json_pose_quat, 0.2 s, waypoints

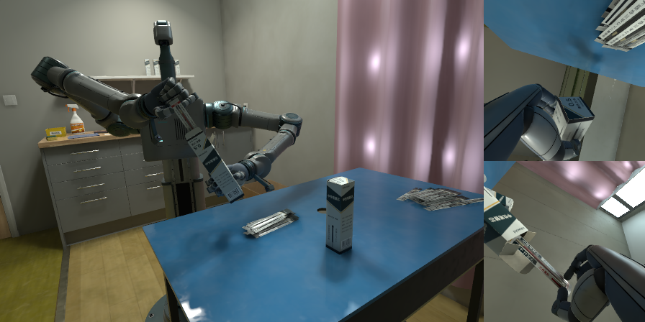R 633 55 344, 99 10 -10, -5 91 41, 0, tips 17 32 105, 18 61 105, 7 32 73, -8 29 66, -17 31 58. L 588 150 147, 91 -19 37, -1 88 47, 38, tips 16 -18 123, 21 -71 123, 4 -70 123, -12 -70 120, -28 -68 108. Camera 1237 88 357, -96 16 -23, 18 98 -6
{"right": {"position": [0.633, 0.055, 0.344], "rotation": [0.647, 0.120, 0.733, 0.171], "gripper": 0.000, "thumb": [0.017, 0.032, 0.105], "index": [0.018, 0.061, 0.105], "middle": [0.007, 0.032, 0.073], "ring": [-0.008, 0.029, 0.066], "little": [-0.017, 0.031, 0.058]}, "left": {"position": [0.588, 0.150, 0.147], "rotation": [0.817, 0.203, 0.523, 0.134], "gripper": 0.038, "thumb": [0.016, -0.018, 0.123], "index": [0.021, -0.071, 0.123], "middle": [0.004, -0.070, 0.123], "ring": [-0.012, -0.070, 0.120], "little": [-0.028, -0.068, 0.108]}}

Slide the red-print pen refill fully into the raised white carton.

{"right": {"position": [0.625, 0.072, 0.312], "thumb": [0.016, 0.034, 0.103], "index": [0.019, 0.056, 0.102], "ring": [-0.008, 0.029, 0.065], "little": [-0.017, 0.031, 0.059]}, "left": {"gripper": 0.023, "thumb": [0.015, -0.027, 0.121], "index": [0.021, -0.067, 0.122], "middle": [0.004, -0.067, 0.122], "ring": [-0.012, -0.068, 0.119]}}
